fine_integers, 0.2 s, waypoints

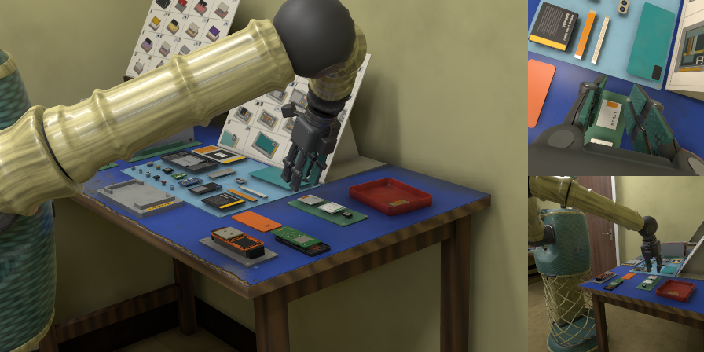R 723 151 59, -12 43 -89, 96 27 0, 38. Base. Camera 61 -1441 645, 32 89 -32, 93 -36 -6
72262,15065,5936,-16527,-21866,-3919,3815,0,0,0

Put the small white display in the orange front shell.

72332,15140,3944,-16571,-21810,-4028,3814,71,1,2
